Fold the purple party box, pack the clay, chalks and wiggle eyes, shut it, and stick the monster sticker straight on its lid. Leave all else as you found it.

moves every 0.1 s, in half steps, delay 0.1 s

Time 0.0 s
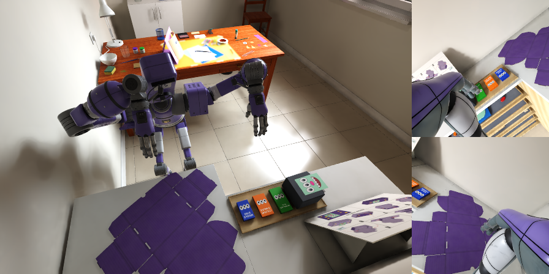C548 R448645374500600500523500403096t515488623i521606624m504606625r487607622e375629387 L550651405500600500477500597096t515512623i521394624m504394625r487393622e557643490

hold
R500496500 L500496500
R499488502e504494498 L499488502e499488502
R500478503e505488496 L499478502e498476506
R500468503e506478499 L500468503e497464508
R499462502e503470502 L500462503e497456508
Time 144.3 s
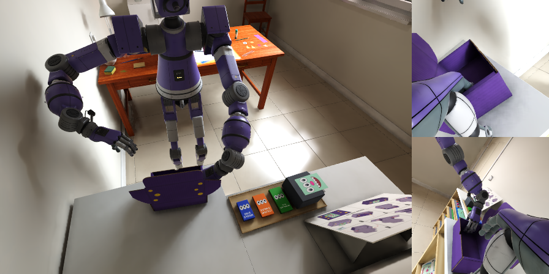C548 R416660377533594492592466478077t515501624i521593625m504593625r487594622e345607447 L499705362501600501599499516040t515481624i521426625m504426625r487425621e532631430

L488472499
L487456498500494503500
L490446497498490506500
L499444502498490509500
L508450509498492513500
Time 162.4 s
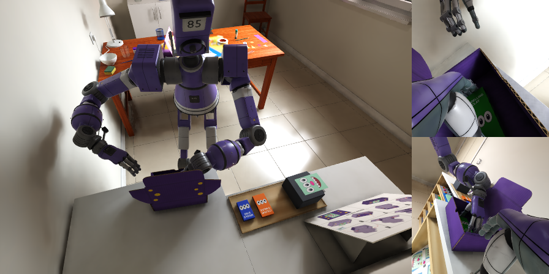C548 R416682369531594486586466461077t515501624i521593625m504593625r487594622e363645454 L468706357500600500598500519096t514515622i521390622m504391624r488392621e552666400

Lt500501500i500499499m500498499r500497498
Lt500501500i500496497m500496498r500496498
Lt501507495i500490492m500491494r500492495
Lt500509494i500487491m500492495r500492495
Lt500505496m500496498r500495497
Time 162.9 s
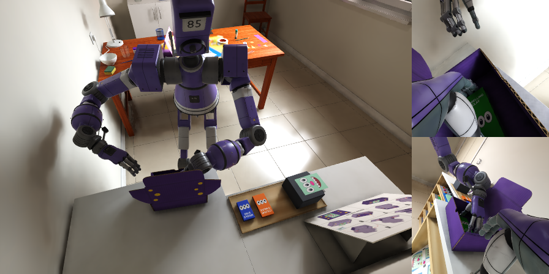C548 R416682369531594486586466461077t515501624i521593625m504593625r487594622e363645454 L468706357500600500598500519096t515521619i521385619m504385619r488385617e552666400

Lt500500499i500499499m500501501r499500500
Lt502498501i500505503r500501501
Li500506504m500501501r500501501
hold
hold
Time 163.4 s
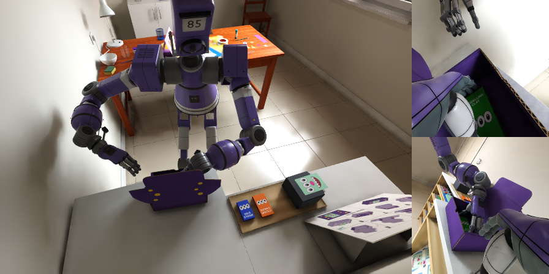C548 R416682369531594486586466461077t515501624i521593625m504593625r487594622e363645454 L468706357500600500598500519096t516523617i521383617m504384619r488383616e552666400

hold
L498470499
L500438500
L504420501
L512416501
L535426506e533466489
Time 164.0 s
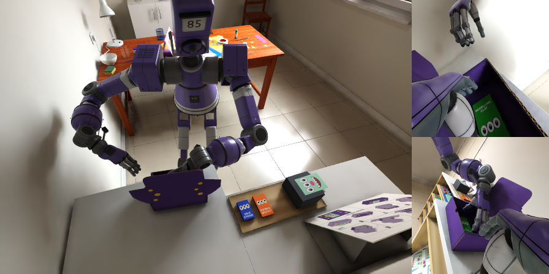C548 R416682369531594486586466461077t515501624i521593625m504593625r487594622e363645454 L469695357500600500598500519096t516523617i521384618m504384620r488383616e553662397

L563442512
L593466516
L613482521
L622492523
L624496524
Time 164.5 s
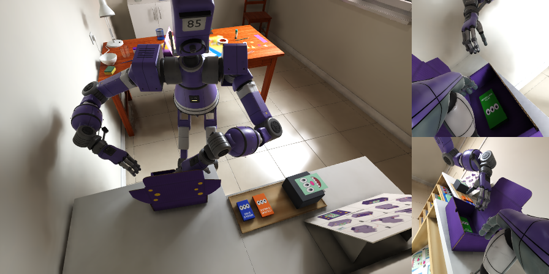C548 R416682369531594486586466461077t515501624i521593625m504593625r487594622e363645454 L488681360500600499598500519096t516523617i521384618m504384620r488383616e570656401

L623500526
L615500522
L572500513
hold
L501502498
